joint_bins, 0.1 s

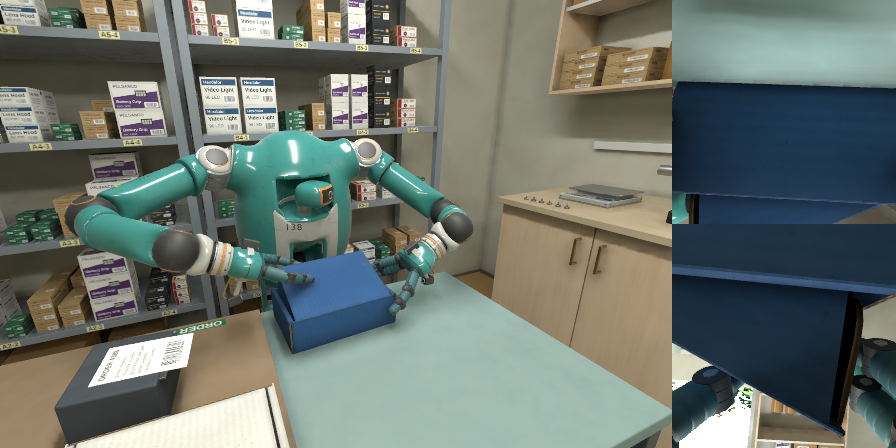R joints 56 68 -49 101 -40 53 7, 446 -104 102, -3 92 -40, -99 -10 -14, 44, tips 0 -28 144, 12 36 147, -12 30 147. L joints 46 45 -31 96 -75 64 34, 468 56 38, 0 -87 -50, 100 0 0, 126, tips 0 76 144, 12 -74 147, -12 -76 146. Torso joints 476. Base. Camera 1022 -242 392, -89 33 -30, 36 93 -3

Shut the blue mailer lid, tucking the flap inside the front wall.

126 128 128 130 127 127 127 61 128 130 128 128 126 127 128 125 128 128 128 128 128 128 128 128 240 128 128 128 128 128 128 128 128 128 128 128 128 128
